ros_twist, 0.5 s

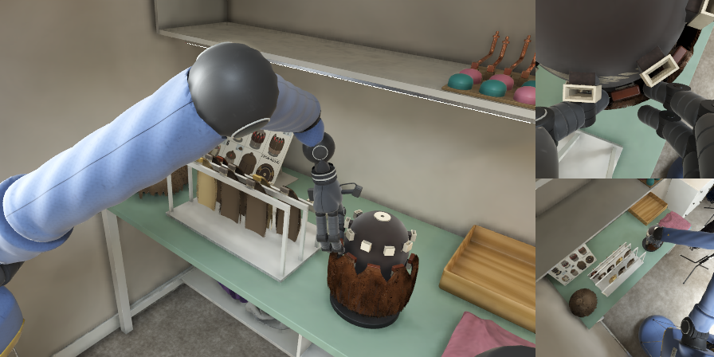R 422 -900 203, -3 -28 -96, -97 25 -4, 33, tips 0 -29 176, 15 29 178, -15 26 178. Base. Camera -482 -799 850, 88 9 -47, 12 -99 5

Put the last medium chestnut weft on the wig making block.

twist: {linear: {x: 0.001, y: 0.033, z: 0.051}, angular: {x: 0.00, y: 0.00, z: 0.00}}
gripper: {position: 0.035}
thumb: {thumb_x: 0.000, thumb_y: 0.000, thumb_z: 0.000}
index: {index_x: 0.000, index_y: 0.000, index_z: 0.000}
middle: {middle_x: 0.000, middle_y: 0.002, middle_z: 0.000}
cmd_vel: {linear: {x: 0.000, y: 0.000}, angular: {z: 0.000}}
